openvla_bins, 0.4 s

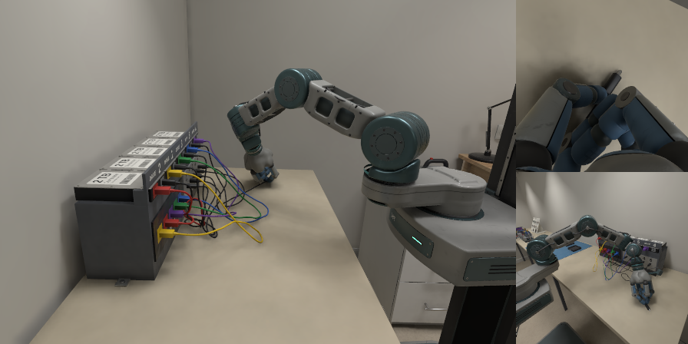R 34 25 1213, 29 63 72, 82 21 -53, 0, tips 0 -5 155, -23 0 96, 0 9 155, 16 0 125. Base. Camera 434, 3 -94 -33

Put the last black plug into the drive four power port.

128 124 126 128 128 128 0 128 128 128 128 128 128 128 128 128 128 128 128 128 128 128
